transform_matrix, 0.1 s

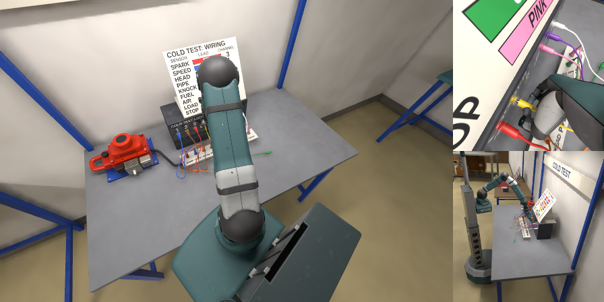R 559 -283 119, 53 37 -76, -28 -77 -57, 1, tips 17 35 106, 18 57 107, 7 45 63. Base. Head -46 54. Camera -9 121 849, 42 -42 -80, -71 -70 0
matrix: 0.801 -0.277 0.531 0.559 -0.515 -0.772 0.373 -0.283 0.307 -0.572 -0.761 0.119; gripper: 0.001; thumb: 0.017 0.035 0.106; index: 0.018 0.057 0.107; middle: 0.007 0.045 0.063
base: 0.000 0.000 0.000
head: -0.795 0.936

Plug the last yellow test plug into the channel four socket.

matrix: 0.803 -0.267 0.533 0.566 -0.506 -0.778 0.373 -0.286 0.315 -0.569 -0.760 0.122; gripper: 0.000; thumb: 0.020 0.050 0.097; index: 0.022 0.043 0.098
head: -0.794 0.936
